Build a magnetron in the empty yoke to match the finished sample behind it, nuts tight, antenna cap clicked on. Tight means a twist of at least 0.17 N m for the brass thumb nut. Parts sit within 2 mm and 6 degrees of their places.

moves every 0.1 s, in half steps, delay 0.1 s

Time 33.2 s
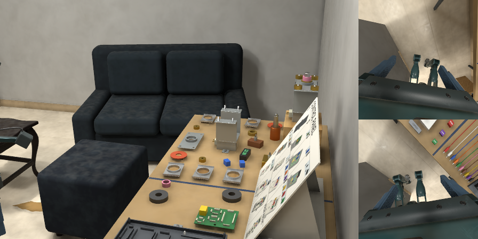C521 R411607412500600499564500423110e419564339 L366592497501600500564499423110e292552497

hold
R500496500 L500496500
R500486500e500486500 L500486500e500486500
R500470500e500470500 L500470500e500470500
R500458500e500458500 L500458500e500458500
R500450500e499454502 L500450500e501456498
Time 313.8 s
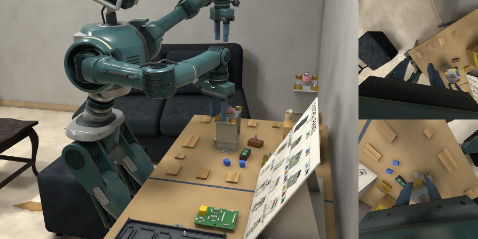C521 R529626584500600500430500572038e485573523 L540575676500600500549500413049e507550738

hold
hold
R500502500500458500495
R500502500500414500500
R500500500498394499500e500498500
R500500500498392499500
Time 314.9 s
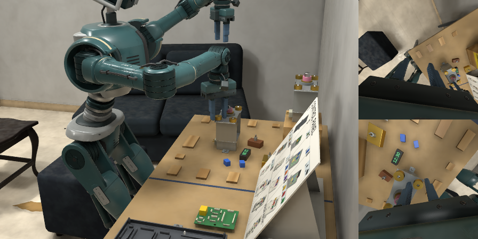C521 R529626583500600500417500445033e485574523 L540575676500600500549500413049e507550738

R500500500498394499500e500496500
R500500500499394497500
R499498502500392500500
R500500500500392500500
R500500500500392500500
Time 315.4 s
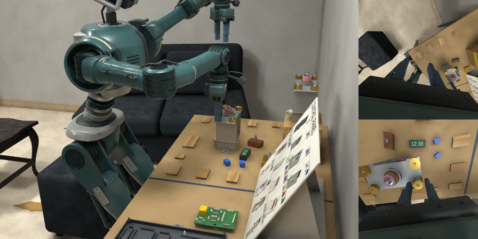C521 R529626584500600500501500400033e485574523 L540575676500600500549500413049e507549738

R500500500500394500500
R500500500498410499479
R500500500500486500500
R500500500500570500500e498494499
R500500500500612500500
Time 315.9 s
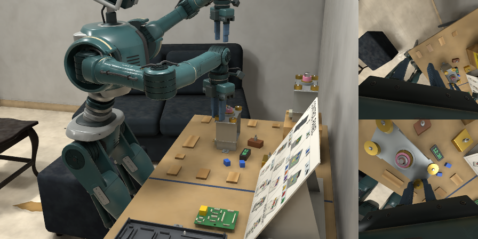C521 R529626583500600500551500414024e485574523 L540575676500600500549500413049e507550738

R500500500500622500500
R500500500502624501500
R500500500502624501500
R500500500502622501500
R500500500502622501500
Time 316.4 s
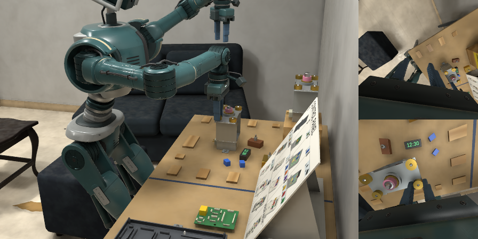C521 R529626583500600500455500411024e485574523 L540575676500600500549500413049e507550737

R500500500502622501500e500494500
R500500500502624501500
R500500500500622500500
R500500500500622500500
R500500500500620500500
